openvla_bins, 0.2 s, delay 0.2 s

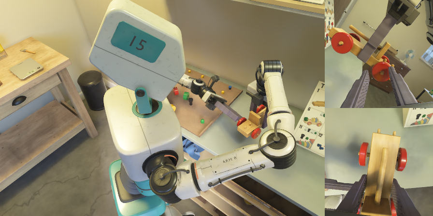R 393 51 997, 12 70 70, 55 54 -63, 52. L 318 44 1025, 57 57 -60, -65 -15 -75, 43. Base. Camera 987, -12 -70 -70

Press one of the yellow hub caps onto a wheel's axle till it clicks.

128 128 128 128 128 128 83 132 114 161 154 106 139 87 128 128 128
